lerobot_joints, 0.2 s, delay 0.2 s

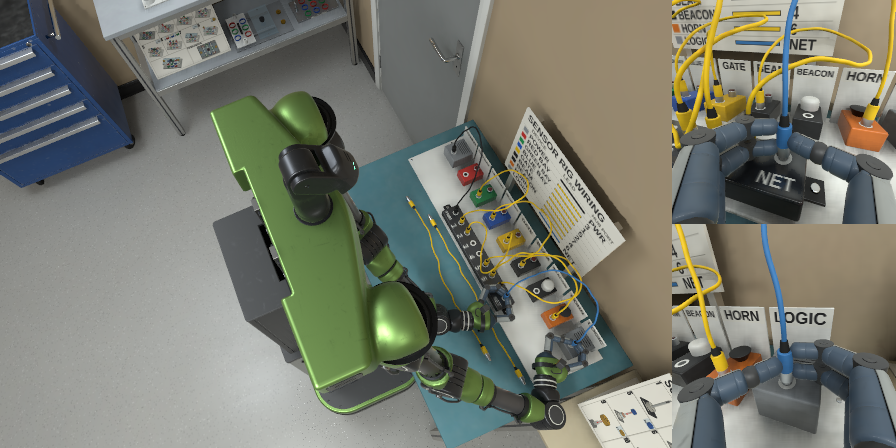R joints 41 14 51 81 -97 -25, 583 -358 932, 94 32 -9, 32 -95 3, 7, tips 0 -10 124, 12 14 130, -12 14 130. L joints -64 15 43 59 45 44, 489 -160 909, 97 24 -6, 23 -97 -3, 7, tips 0 12 125, 12 -13 130, -12 -12 130. Torso joints 749. Base. Camera 8 -379 2434, 6 40 -92, 92 -38 -11
{"right_j1.pos": 41.1, "right_j2.pos": 13.6, "right_j3.pos": 50.9, "right_j4.pos": 81.0, "right_j5.pos": -96.8, "right_j6.pos": -24.5, "right_grip.pos": 5, "right_thumb_x.pos": 0.0, "right_thumb_y.pos": -9.9, "right_thumb_z.pos": 123.8, "right_index_x.pos": 11.5, "right_index_y.pos": 14.1, "right_index_z.pos": 130.2, "right_middle_x.pos": -11.5, "right_middle_y.pos": 13.8, "right_middle_z.pos": 130.0, "left_j1.pos": -64.2, "left_j2.pos": 15.1, "left_j3.pos": 42.7, "left_j4.pos": 59.3, "left_j5.pos": 45.3, "left_j6.pos": 43.9, "left_grip.pos": 6, "left_thumb_x.pos": 0.0, "left_thumb_y.pos": 11.7, "left_thumb_z.pos": 124.6, "left_index_x.pos": 11.5, "left_index_y.pos": -13.3, "left_index_z.pos": 129.6, "left_middle_x.pos": -11.5, "left_middle_y.pos": -11.9, "left_middle_z.pos": 129.8, "t1.pos": 749.0, "forward.pos": 0.0, "left.pos": 0.0, "turn_left.pos": 0.0}

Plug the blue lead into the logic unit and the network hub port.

{"right_j1.pos": 41.1, "right_j2.pos": 15.8, "right_j3.pos": 45.3, "right_j4.pos": 80.5, "right_j5.pos": -96.2, "right_j6.pos": -27.7, "right_grip.pos": 0, "right_thumb_x.pos": 0.0, "right_thumb_y.pos": 0.9, "right_thumb_z.pos": 117.3, "right_index_x.pos": 11.5, "right_index_y.pos": 1.1, "right_index_z.pos": 122.6, "right_middle_x.pos": -11.5, "right_middle_y.pos": 1.1, "right_middle_z.pos": 122.5, "left_j1.pos": -64.0, "left_j2.pos": 17.7, "left_j3.pos": 36.2, "left_j4.pos": 56.0, "left_j5.pos": 47.1, "left_j6.pos": 48.4, "left_grip.pos": 0, "left_thumb_x.pos": 0.0, "left_thumb_y.pos": -0.3, "left_thumb_z.pos": 117.4, "left_index_x.pos": 11.5, "left_index_y.pos": -1.2, "left_index_z.pos": 122.1, "left_middle_x.pos": -11.5, "left_middle_y.pos": 1.5, "left_middle_z.pos": 121.9, "t1.pos": 748.3, "forward.pos": 0.0, "left.pos": 0.0, "turn_left.pos": 0.0}
